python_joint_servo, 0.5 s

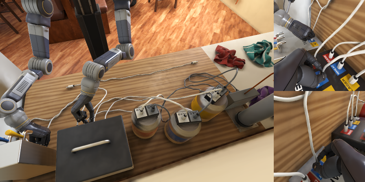R joints 30 45 -16 58 42 -73 -133, 661 -349 54, 73 -27 -63, -1 92 -40, 0, tips 20 38 123, 17 57 124, 7 45 63, -11 43 56, -22 42 51. L joints -16 50 -22 65 21 -63 -75, 633 -101 138, 74 11 -66, 4 98 21, 0, tips 19 -36 124, 17 -56 126, 7 -44 69, -10 -41 61, -21 -40 55. Torso joints 565. Base. Camera 883 49 736, -50 15 -85, 28 96 0
right.servo_j([0.525, 0.781, -0.281, 1.009, 0.733, -1.266, -2.326])
right.gripper.move(0.000)
right.move_thumb(0.020, 0.038, 0.123)
right.move_index(0.017, 0.057, 0.124)
right.move_middle(0.007, 0.045, 0.063)
right.move_ring(-0.011, 0.043, 0.056)
right.move_little(-0.022, 0.042, 0.051)
left.servo_j([-0.280, 0.865, -0.386, 1.143, 0.370, -1.099, -1.316])
left.gripper.move(0.000)
left.move_thumb(0.019, -0.036, 0.124)
left.move_index(0.017, -0.056, 0.126)
left.move_middle(0.007, -0.044, 0.069)
left.move_ring(-0.010, -0.041, 0.061)
left.move_little(-0.021, -0.040, 0.055)
torso.move(0.565)
base.move(0.000, 0.000, 0.000)

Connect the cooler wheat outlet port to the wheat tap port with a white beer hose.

right.servo_j([0.538, 0.766, -0.280, 1.046, 0.736, -1.282, -2.326])
right.gripper.move(0.007)
right.move_thumb(0.016, 0.029, 0.125)
right.move_index(0.015, 0.065, 0.125)
right.move_middle(0.006, 0.044, 0.072)
right.move_ring(-0.011, 0.041, 0.062)
right.move_little(-0.022, 0.041, 0.057)
left.servo_j([-0.280, 0.851, -0.388, 1.178, 0.356, -1.115, -1.305])
left.gripper.move(0.009)
left.move_thumb(0.015, -0.029, 0.125)
left.move_index(0.015, -0.065, 0.126)
left.move_middle(0.007, -0.044, 0.074)
left.move_ring(-0.010, -0.041, 0.064)
left.move_little(-0.021, -0.040, 0.057)
base.move(0.001, 0.000, 0.002)
